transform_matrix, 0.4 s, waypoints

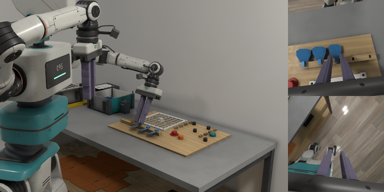R 330 -174 1189, 0 0 -100, 0 -100 0, 26. L 354 414 904, -22 -37 -90, -86 52 0, 23. Base. Camera 761 -1283 1521, -21 94 -27, 97 23 2
right matrix: 1.000 -0.001 0.000 0.330 -0.001 -1.000 -0.001 -0.174 0.000 0.001 -1.000 1.189; gripper: 0.026
left matrix: -0.468 -0.856 -0.219 0.354 -0.775 0.516 -0.365 0.414 0.426 -0.002 -0.905 0.904; gripper: 0.023
base: 0.000 0.000 0.000

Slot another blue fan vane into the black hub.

right matrix: 1.000 -0.004 -0.001 0.329 -0.004 -1.000 -0.003 -0.174 -0.001 0.003 -1.000 1.189
left matrix: -0.459 -0.863 -0.214 0.353 -0.781 0.506 -0.366 0.415 0.424 -0.001 -0.906 0.897; gripper: 0.000
base: -0.001 0.000 0.000
